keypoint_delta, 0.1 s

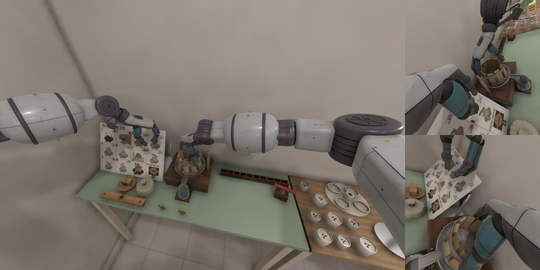R -74 571 549, -3 100 0, -55 -2 84, 119, tips 21 -16 151, 30 132 153, 6 131 155. L -271 483 559, 0 100 1, -84 0 -54, 20, tips 22 -38 153, 33 -78 154, 9 -78 155. Base. Head 6 38. Camera 746, 0 62 79, 100 0 0

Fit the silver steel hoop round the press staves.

R500500500500500500500500500t499500500i500500499m500501499 L500500500496499497504499502t500500500i500499500 B500500500
